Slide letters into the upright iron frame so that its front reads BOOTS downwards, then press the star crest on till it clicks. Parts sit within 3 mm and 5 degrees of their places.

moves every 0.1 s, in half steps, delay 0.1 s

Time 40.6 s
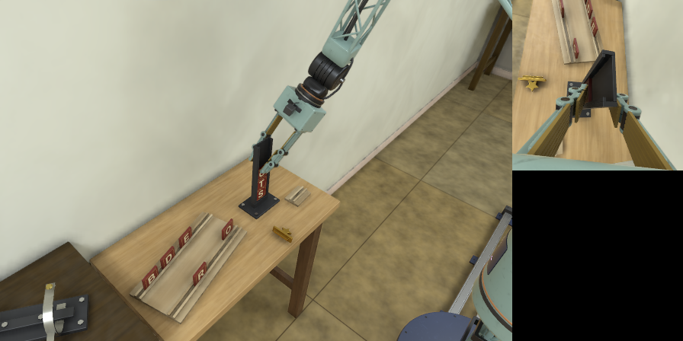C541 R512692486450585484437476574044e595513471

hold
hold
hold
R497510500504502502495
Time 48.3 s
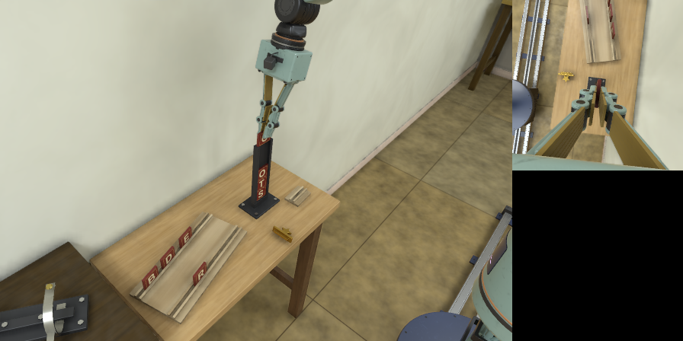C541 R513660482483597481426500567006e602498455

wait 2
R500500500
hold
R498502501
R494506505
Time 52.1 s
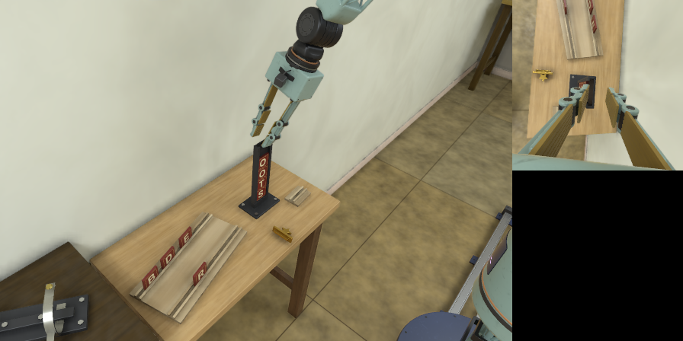C541 R512663484465594498433476570038e606492449

R456492433
R441514414
R438520409
R435522409497496502500
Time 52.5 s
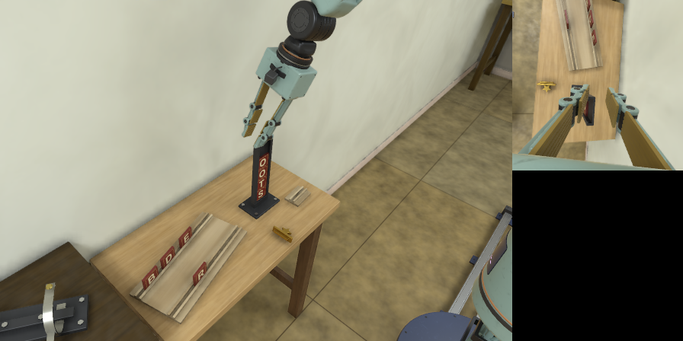C541 R502660469466594499433477570038e601492438

R433526410491494505500
R431532414484490505500
R429536418476486508500
R427540422473482511500
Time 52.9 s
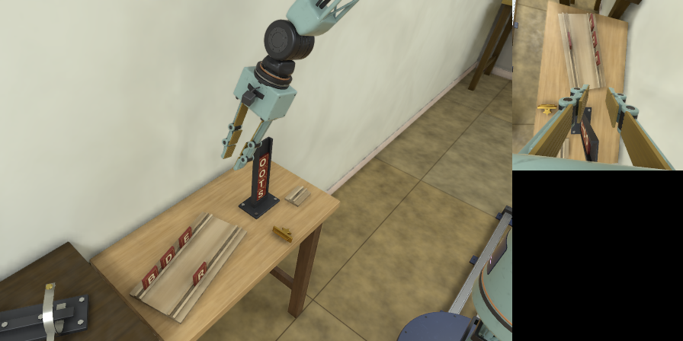C541 R490665453465594493430479569038e594497434

R424546427471482512500
R424548430473482511500
R426554433473482511500
R427556435470482510500
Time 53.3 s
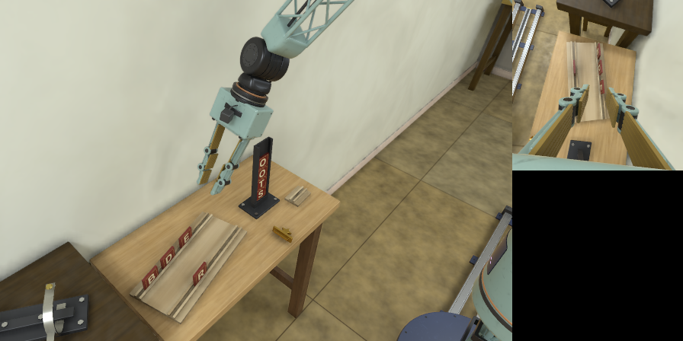C541 R473675436464589472422488562038e577514437

R426560436470484510500
R425564439472484509500
R430566438472484509500
R430568442473486508500
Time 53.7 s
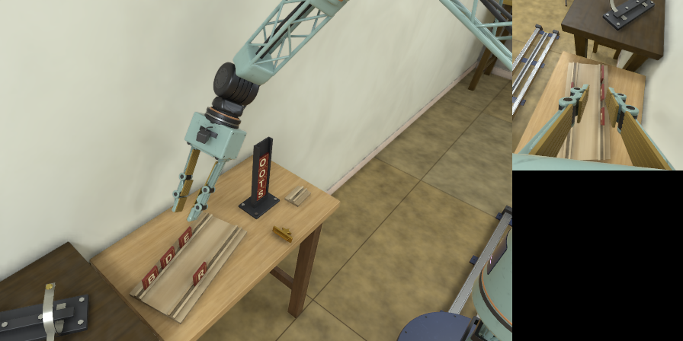C541 R459688422466581452416496553038e562535440

R432570444476488508500
R437568448
R447566455492500506500
R463556465495502506500
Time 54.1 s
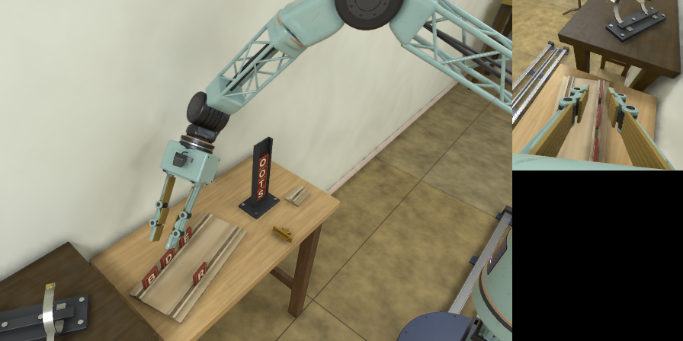C541 R446702411470574440412501547038e551557439

R476548478
R488528491
R496508498
hold
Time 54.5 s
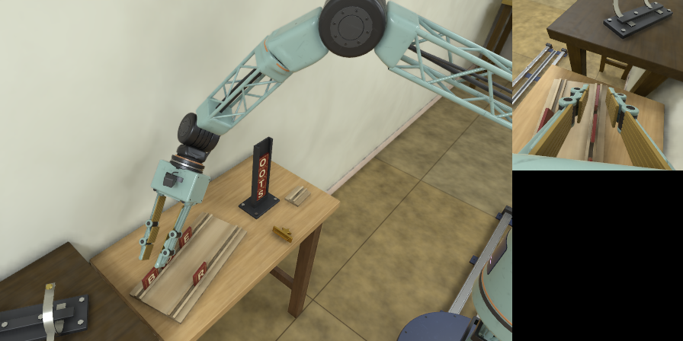C541 R442710407468573439412501547038e548564438

hold
R496518495
R491534489
R491544485
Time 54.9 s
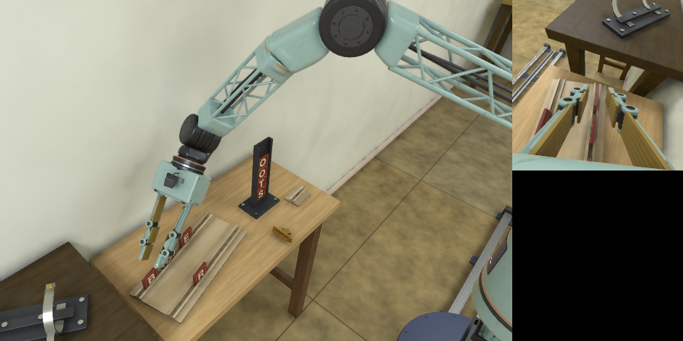C541 R441712406467572439412500547038e547566437

R491540485501502502482
R494534489
R495528494
R499512498
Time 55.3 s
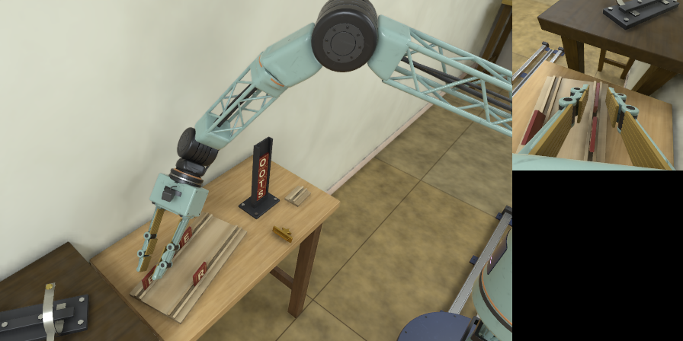C541 R439720403467572440412500548030e544572436

hold
R502500499
R500500500500500500480
hold
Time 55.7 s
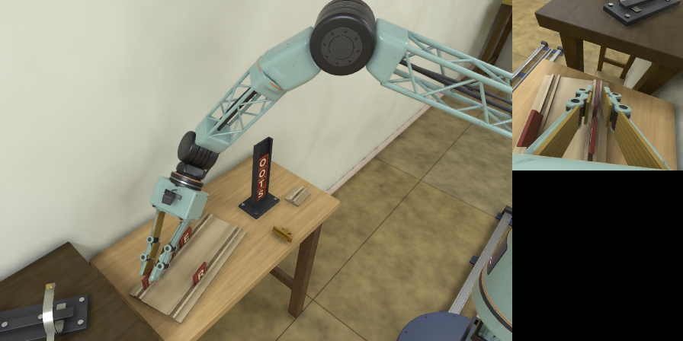C541 R439721403466572440412499548020e544572436

R500500500
hold
R502496499
R504476499
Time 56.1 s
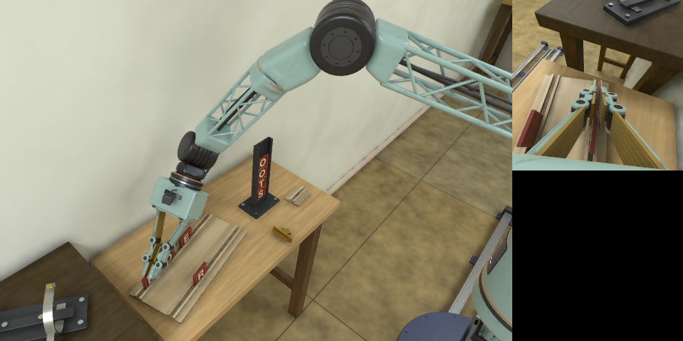C541 R439721403467572440412500548006e544572436

R509450498
R532430498
R556422500
R573422510
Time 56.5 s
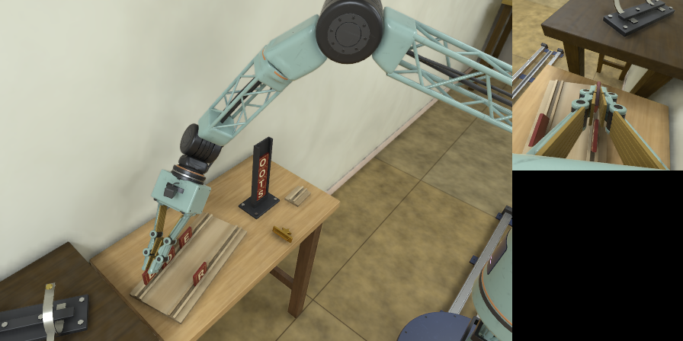C541 R444711403465572440413499549006e549558435

R579424520
R579428530
R578430539
R574432544
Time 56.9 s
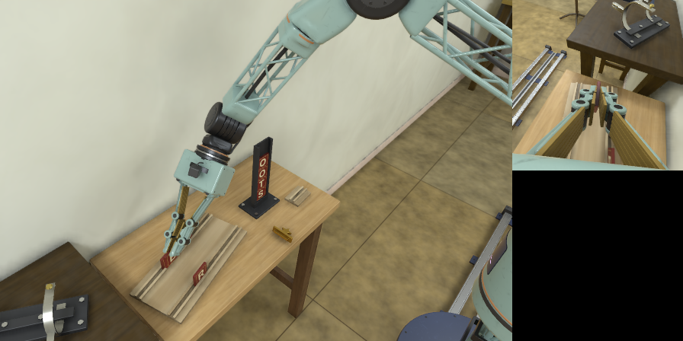C541 R458697407464572441413498550006e557542438

R573434550499500496500
R571436554499504496500
R569438558499506498500
R569440560499506498500
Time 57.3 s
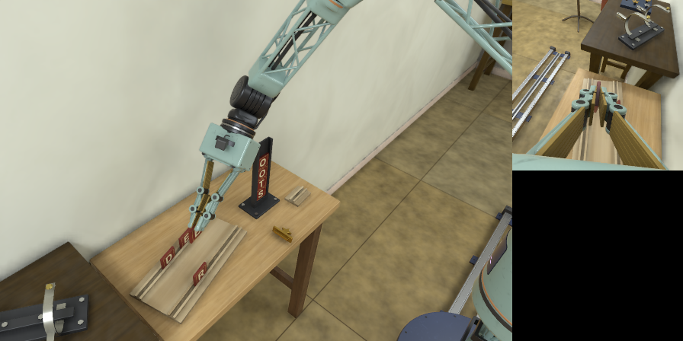C541 R475682418463572442415498552006e572523445

R568440566498508497500
R566442570499508496500
R562446574499508496500
R560452578500508497500
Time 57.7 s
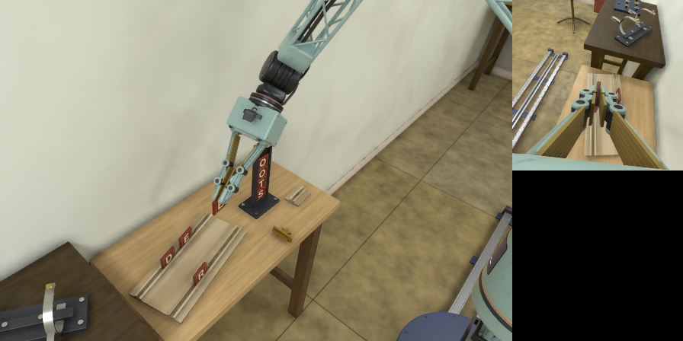C541 R488670431459572444419499558006e586511451

R557456585500510497500
R554458590499510498500
R551462592500508497500
R546468596500508497500
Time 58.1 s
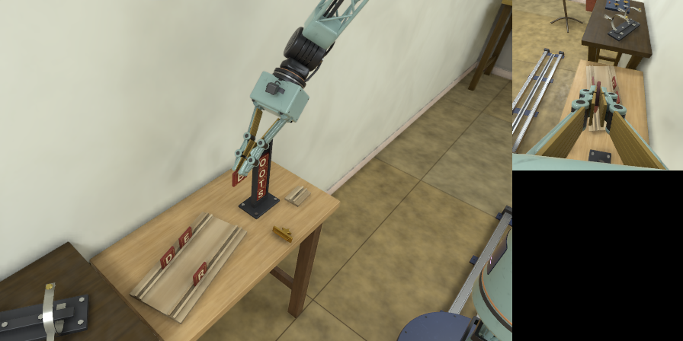C541 R500660448455572447423499564006e598503459

R541472600500508497500
R538478602
R535482602
R531490592
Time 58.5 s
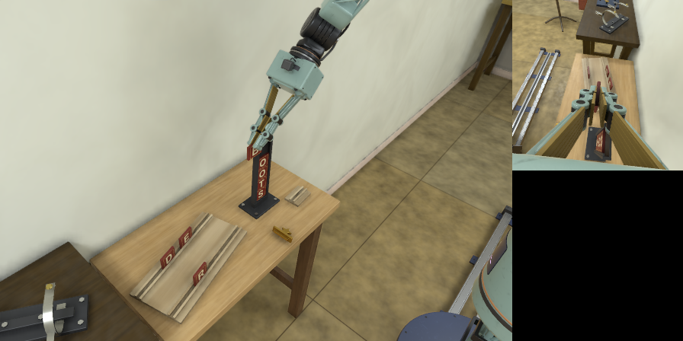C541 R508655465453572449426500567006e605501466

R525496579
R517510555
R510520533
R503520513
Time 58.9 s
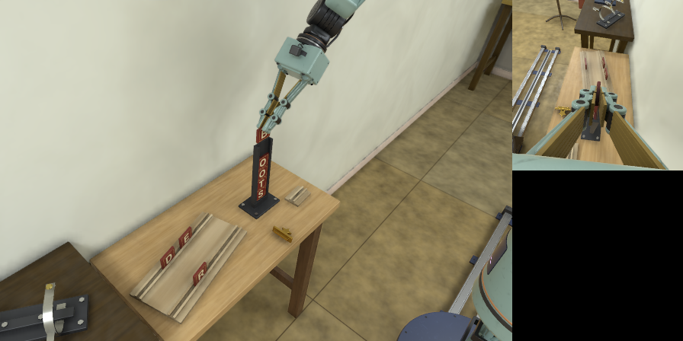C541 R514655482454572448426500567006e609504476

hold
hold
hold
hold
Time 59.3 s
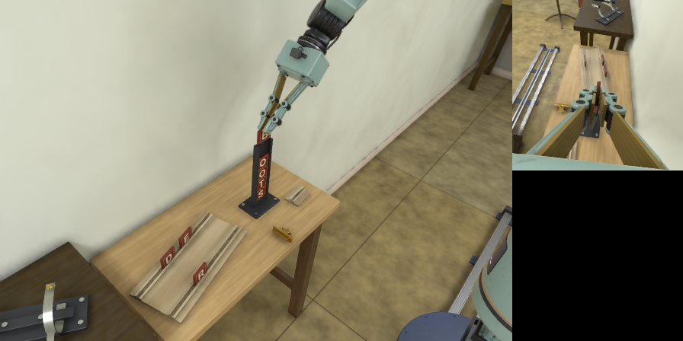C541 R514657483454572449426500567006e609504476

R501504502
R501508502
R500512500
R500512500
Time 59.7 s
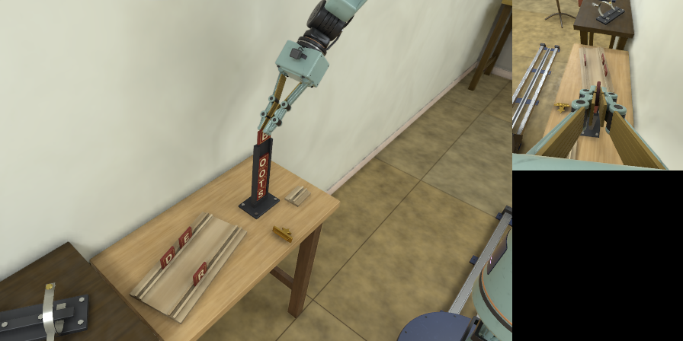C541 R514658483454572449426500567006e609505477

R500512500
R500510500
hold
R500502500
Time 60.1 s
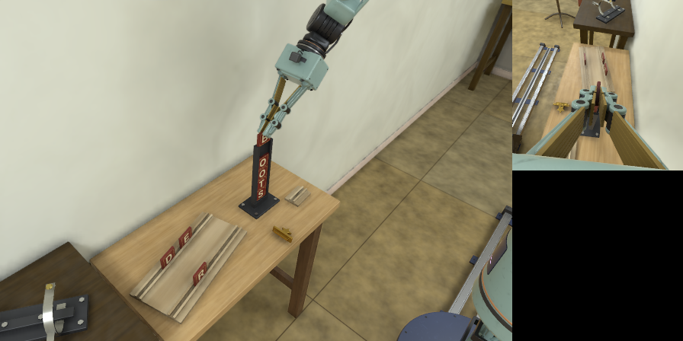C541 R514660483454572449426500567006e608506477

hold
hold
R497506502
R490510507
R485512514
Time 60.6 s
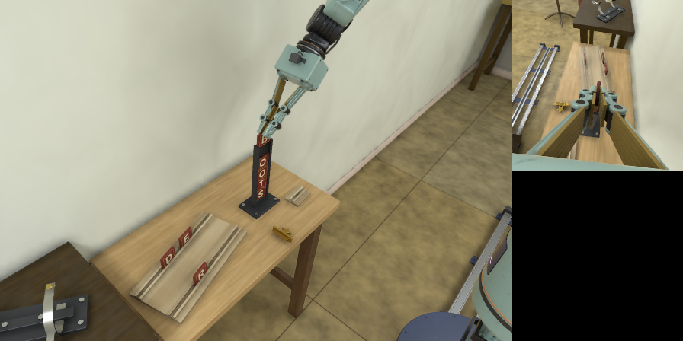C541 R514661483454573449426500567006e607508478

R482510519502500503516
R482506519
hold
hold
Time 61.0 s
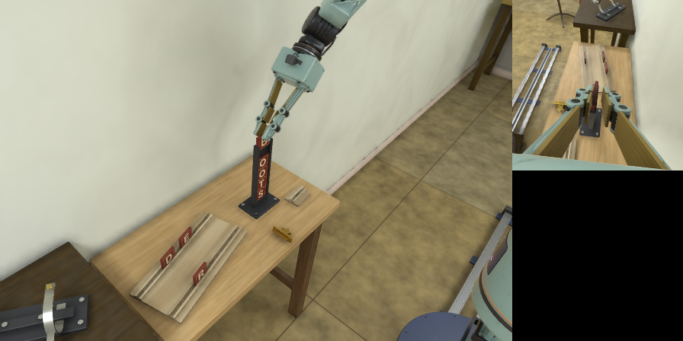C541 R512663485455573448426502567024e605510480

R492498506504504505506
R492502509509512511500
R495510506516522518510
R493514510521526521500
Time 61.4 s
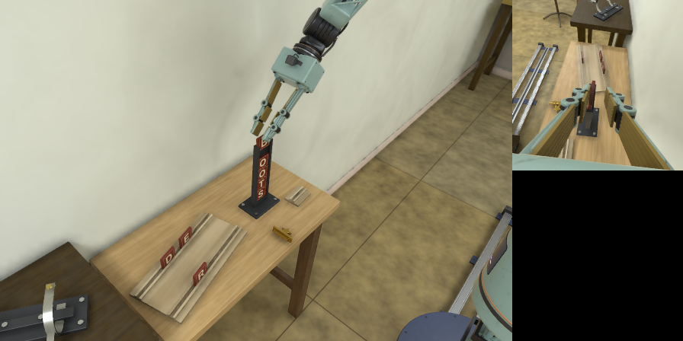C541 R511663486449572453429496570037e608507478

R496518508519524518500
R495524509514518512500
R492532509
R490530510
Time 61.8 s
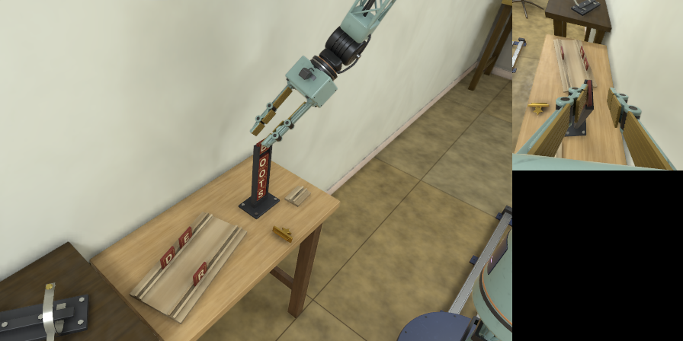C541 R512668486435569469442480579044e608506476

R487524510
R489514509
hold
R489512509
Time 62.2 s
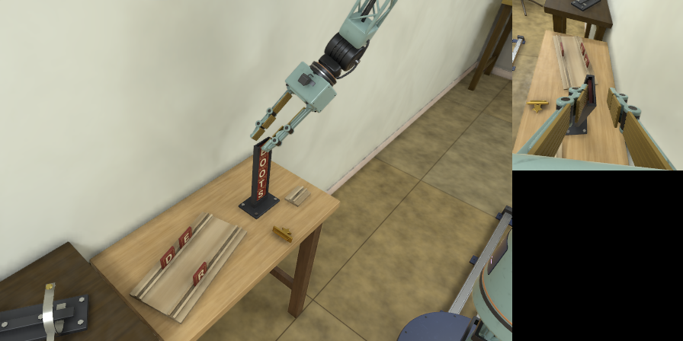C541 R512671486436570468440482578043e607507478

hold
R489512509504504502540
R494512505506504501540
R502510496506504501540
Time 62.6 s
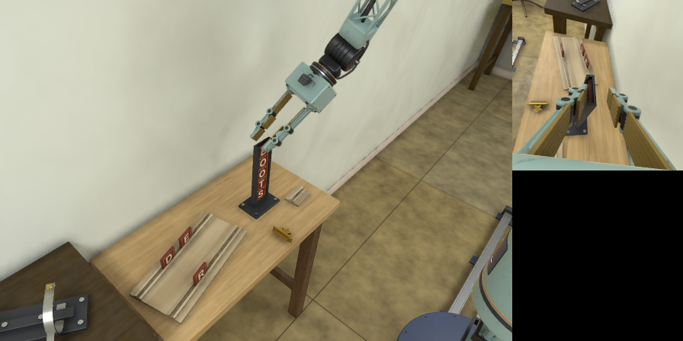C541 R512671486436569467441482578043e607508478

R517510502506504501540
R535504519504502502540
R555498539501502502540
R568500549500500500539
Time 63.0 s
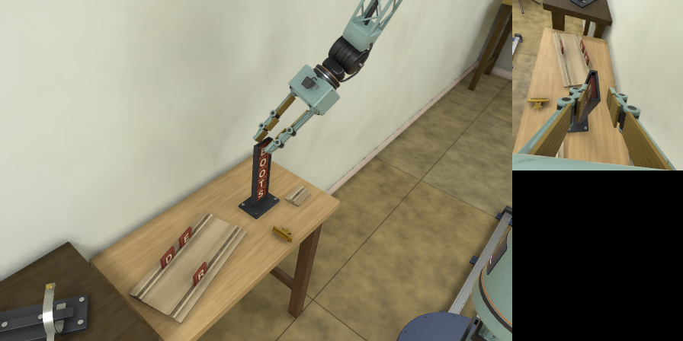C541 R517672488435569470442479579052e611506480

R567512532
R557526499497498500500
R550546464492494499500
R547558443487488500500
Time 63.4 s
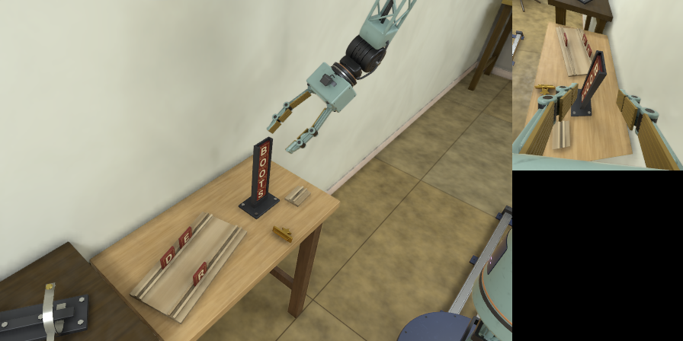C541 R530675492434569469442480579084e615509487

R543566431481484502500
R533570422478484501500
R518574418478484501500
R502576418478484501500
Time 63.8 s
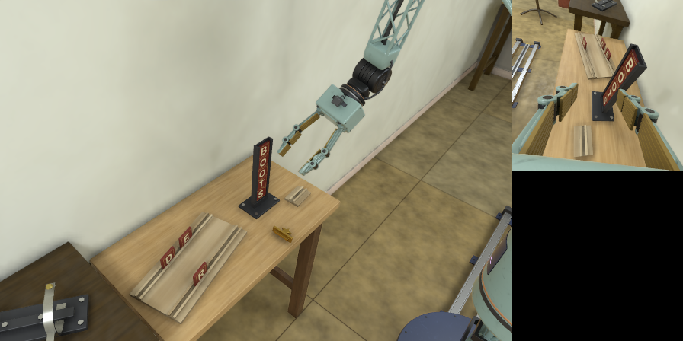C541 R538689478437563455435488575084e608523497

R492578420480484503500
R490578422478484504500
R490574427481486505500
R488570439485490504500
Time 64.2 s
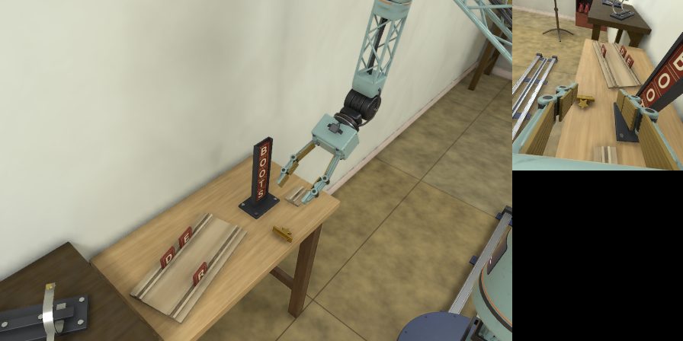C541 R537705461441554440427497569084e595544503

R491560452
R490552467
R491534482500500500500
R494516492
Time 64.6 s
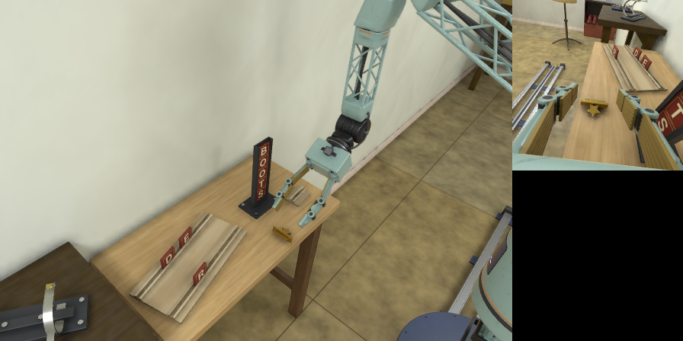C541 R535717452442550435425499566084e587557503

R500502500
hold
hold
R496510495
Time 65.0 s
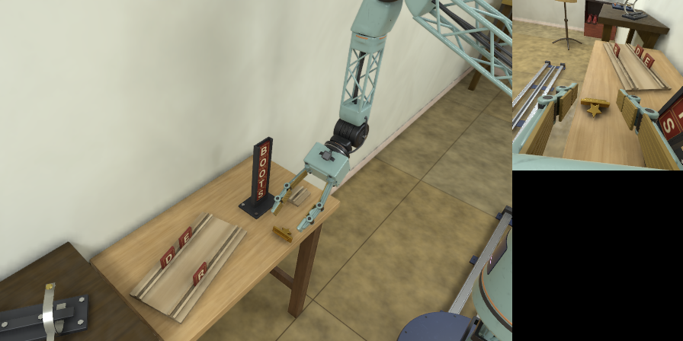C541 R534718452443550435425499566084e587557503

R491526489
R486538485
R486540485
R487536487500500500500
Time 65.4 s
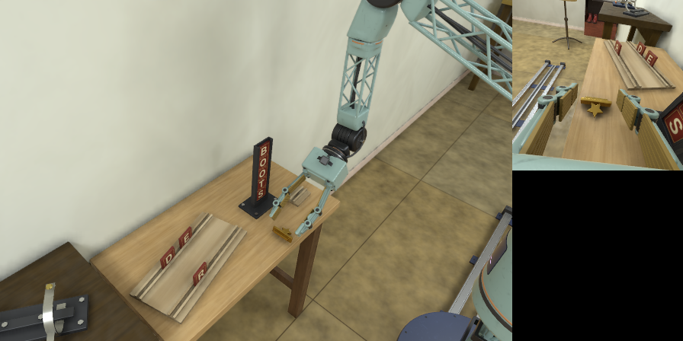C541 R533722450443550435425499566084e584562502

R493530490
R496518495
R500508500
hold
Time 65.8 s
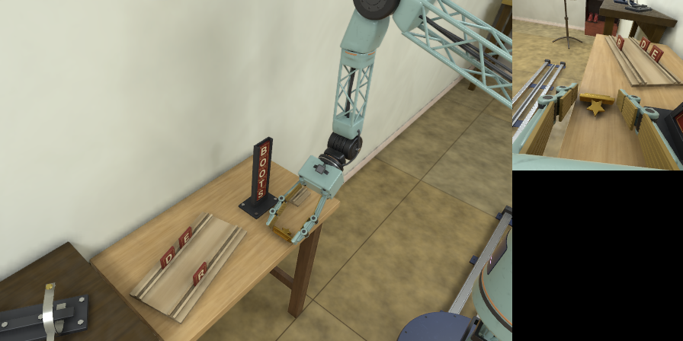C541 R531728448443550435425500566084e580568502

R500500500500500500476
hold
hold
hold
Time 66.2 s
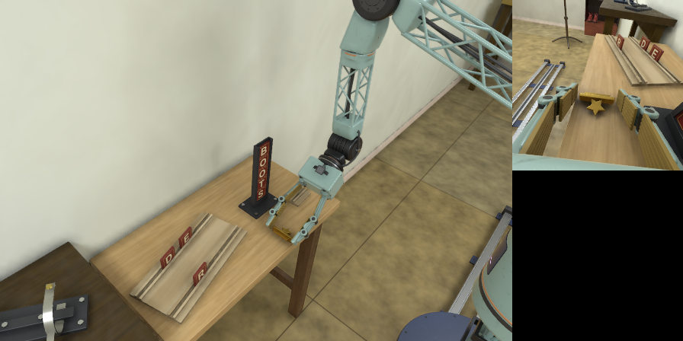C541 R531729448443550435425500566084e580568502

hold
hold
hold
hold
hold
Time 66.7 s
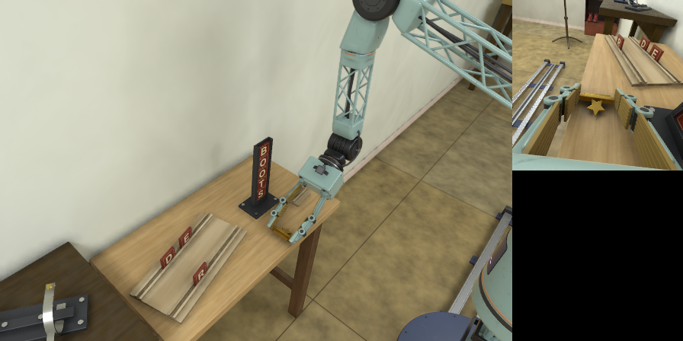C541 R531729448443550435425500566072e580568502

R500484500
R498458501
R494428502506498498500
R488406504514494499500
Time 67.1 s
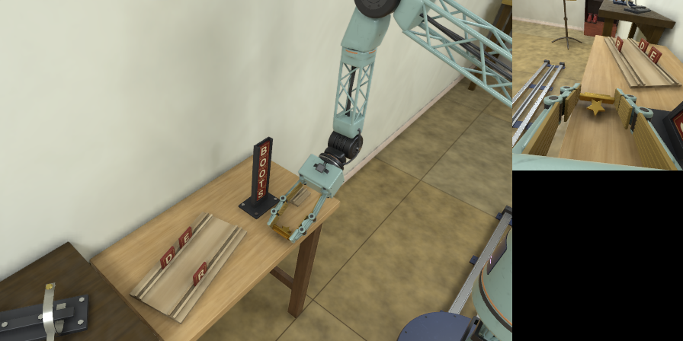C541 R531723448443550435425499566071e582560500

R485408504523488497500
R487424503530484497500
R487442503533480497500
R488448504536480498500
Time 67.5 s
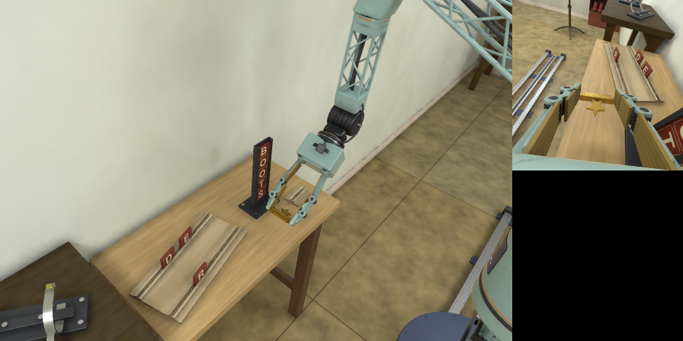C541 R528706449449562441420489559071e586535486

R488450504536480498500
R487450503536480498500
R485450504535478496500
R488448504535478496500
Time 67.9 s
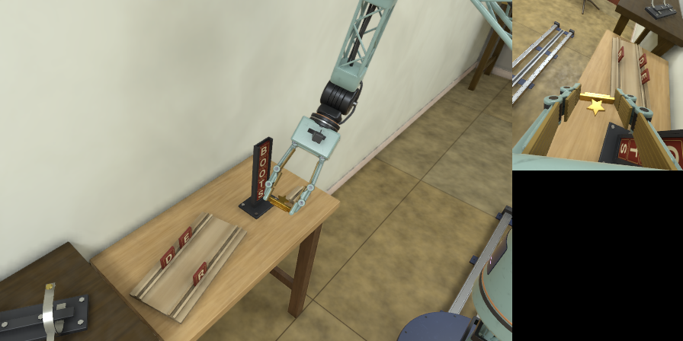C541 R526697450456575450413479544071e590521474

R486448505533478497500
R485450504534476499500
R485452504534476499500
R485450504534476499500
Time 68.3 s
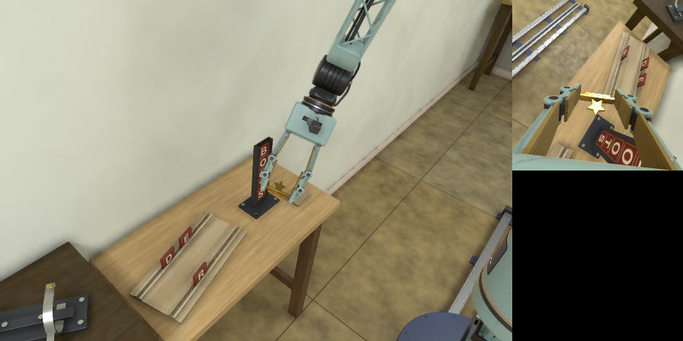C541 R523687451465586462407472524071e594506459

R485448504533476500500
R484450505533476500500
R485452507532476503500
R485450507532476503500
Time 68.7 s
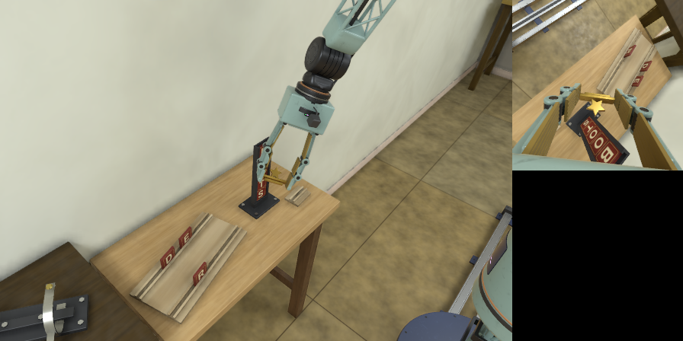C541 R520675452470593480405469497071e601494442

R485452507534478504500
R483452508534478504500
R485456509532478503500
R487460510528480504500
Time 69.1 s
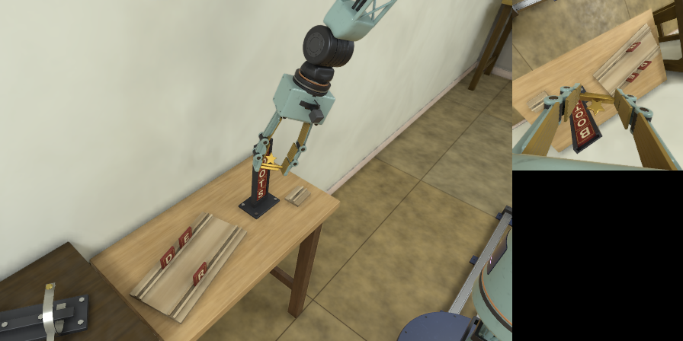C541 R517665454469595497408469474071e606487432

R487466510525484503500
R492472509522486503500
R492474509520488503500
R493476510518488504500
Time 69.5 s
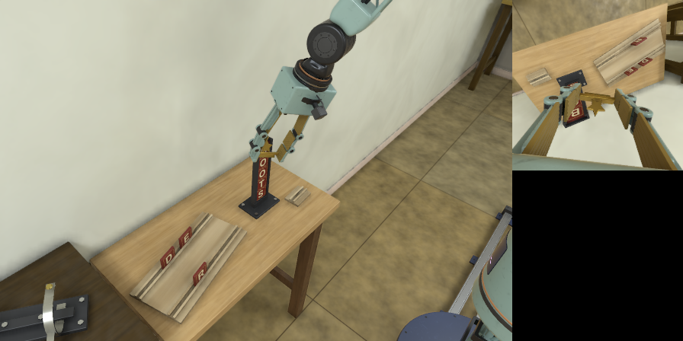C541 R514658456467594509413473459071e610484426

R496480511517490502500
R496484511517490502500
R495484514515492503500
R495484516514492502500
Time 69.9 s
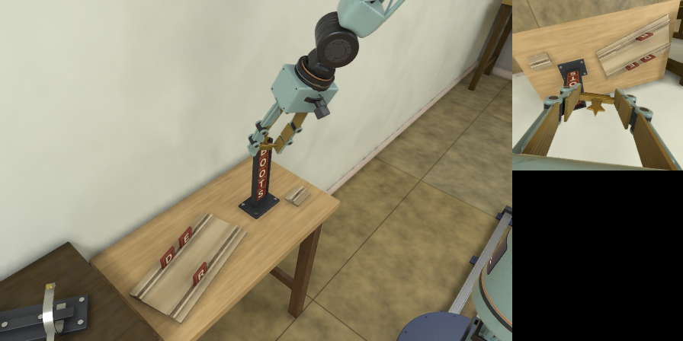C541 R513654458464592517417477449071e611482424

R496486518514492502500
R496490518514492502500
R498492517512494503500
R499494516511494501500
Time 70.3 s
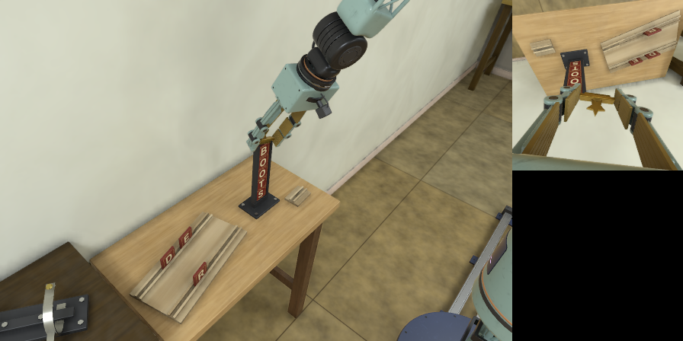C541 R512652461461589523421480442071e612481423

R499498516513494500500
R499498516514494502500
R499500516514494502500
R502502516514492502500
